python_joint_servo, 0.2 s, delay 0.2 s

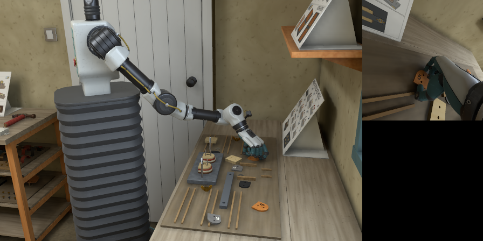R joints 35 2 40 -36 -59 74, 583 -332 808, 0 0 -100, 50 -87 0, 26, tips 17 18 106, 16 75 108, 6 43 74, -10 40 66, -21 39 59. Torso joints 440. Base. Camera -143 -1591 1486, 28 90 -32, 95 -31 -4
arm.servo_j([0.609, 0.027, 0.696, -0.621, -1.031, 1.288])
arm.gripper.move(0.026)
arm.move_thumb(0.017, 0.018, 0.106)
arm.move_index(0.016, 0.075, 0.108)
arm.move_middle(0.006, 0.043, 0.074)
arm.move_ring(-0.010, 0.040, 0.066)
arm.move_little(-0.021, 0.039, 0.059)
torso.move(0.440)
base.move(0.000, 0.000, 0.000)

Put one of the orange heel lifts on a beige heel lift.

arm.servo_j([0.609, 0.027, 0.694, -0.622, -1.030, 1.289])
arm.gripper.move(0.011)
arm.move_thumb(0.016, 0.023, 0.105)
arm.move_index(0.017, 0.071, 0.106)
arm.move_middle(0.006, 0.043, 0.069)
arm.move_ring(-0.010, 0.040, 0.061)
arm.move_little(-0.020, 0.040, 0.055)
